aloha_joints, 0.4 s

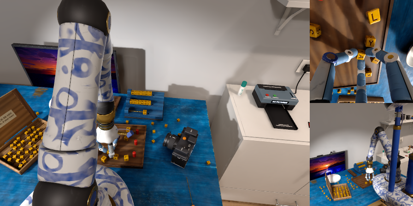R joints 4 37 10 133 -14 16 -132, 361 34 35, -9 3 -100, -85 51 9, 19, tips 0 -18 147, 16 9 147, -15 8 147. Torso joints 589. Base. Camera -78 -167 731, 73 3 -68, 7 -100 3
[0.071, 0.649, 0.166, 2.321, -0.243, 0.272, -2.297, 0.14, 0.000, -0.018, 0.147, 0.016, 0.009, 0.147, -0.015, 0.008, 0.147, 0.589, 0.000, 0.000, 0.000]

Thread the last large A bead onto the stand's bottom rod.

[0.074, 0.641, 0.170, 2.323, -0.242, 0.278, -2.298, 0.02, 0.000, -0.015, 0.145, 0.011, 0.006, 0.144, -0.010, 0.006, 0.144, 0.589, 0.000, 0.000, 0.000]
